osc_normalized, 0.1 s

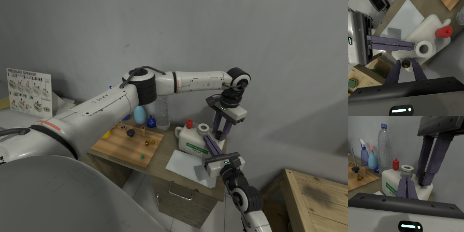R 530 147 144, 66 74 -15, 75 -67 0, 3. L 572 111 159, 0 0 -100, 45 90 0, 38. Base. Head 36 40. Camera 138 49 592, 62 44 -64, 58 -81 0

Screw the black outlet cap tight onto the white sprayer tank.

[0.000, 0.000, 0.000, 0.000, 0.000, 0.000, 0.90, 0.000, 0.001, 0.004, 0.001, -0.001, 0.320, 0.41, 0.000, 0.000, 0.000, 0.000, 0.000]
